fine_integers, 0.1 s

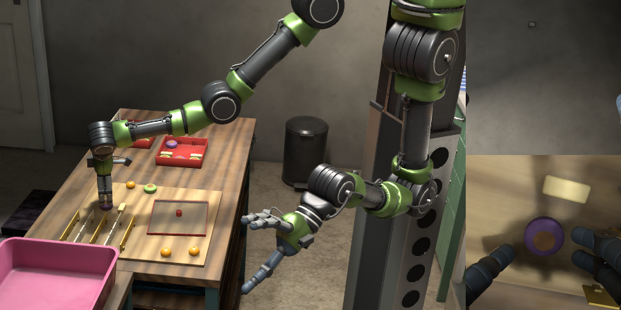R 653 -400 53, 1 1 -100, 17 99 1, 49, tips 0 -33 146, 12 32 147, -12 32 146. L 531 384 334, 94 34 0, 0 0 -100, 126, tips 0 75 145, 12 -74 147, -12 -74 147. Base. Camera 946 1251 1023, -35 -82 -45, -92 38 3
65299,-39970,5295,2646,31259,107,4851,0,-3347,14564,1152,3212,14708,-1151,3216,14647,53121,38369,33365,-13526,9440,-9512,12610,0,7515,14545,1152,-7402,14656,-1151,-7402,14656,0,0,0

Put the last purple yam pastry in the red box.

65312,-40006,5187,2648,31255,106,4847,0,-3354,14559,1152,3220,14702,-1152,3224,14641,53128,38377,33361,-13521,9441,-9510,12610,0,7519,14542,1151,-7410,14652,-1152,-7410,14652,5,-11,-5
